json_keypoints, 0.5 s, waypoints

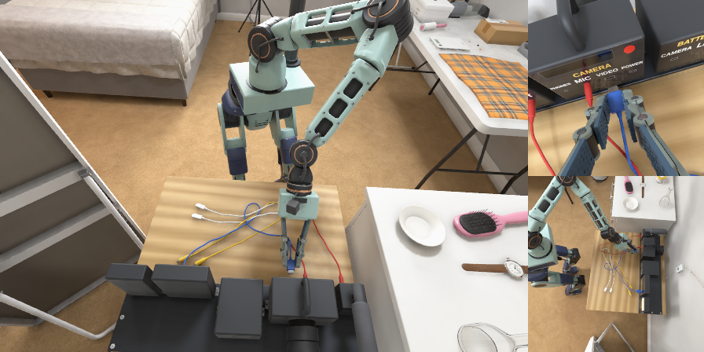R 618 -123 77, 61 -24 -75, -37 -93 0, 20. Camera 807 -303 735, -57 24 -79, 32 95 6
{"arm": {"points": [545.3, -94.0, 167.6, 625.9, -104.8, 77.1, 610.9, -141.8, 77.0]}}

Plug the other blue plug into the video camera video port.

{"arm": {"points": [558.1, -98.8, 159.8, 635.2, -118.6, 69.5, 627.8, -137.2, 69.5]}}
